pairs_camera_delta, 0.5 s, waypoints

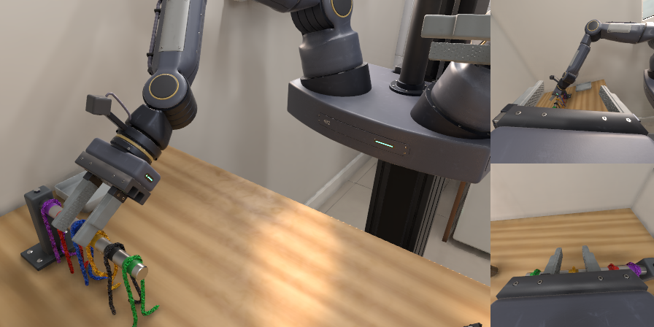R -228 86 554, -53 80 -28, -78 -33 53, 39. L 213 -136 462, -88 -19 44, 46 -4 89, 110. Camera 1313, 0 -85 -52

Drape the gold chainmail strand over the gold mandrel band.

R: position x=+0 y=+0 z=+0 rotation rx=-0.1 ry=+0.0 rz=+0.0 grip=+66 | L: position x=+0 y=+0 z=+0
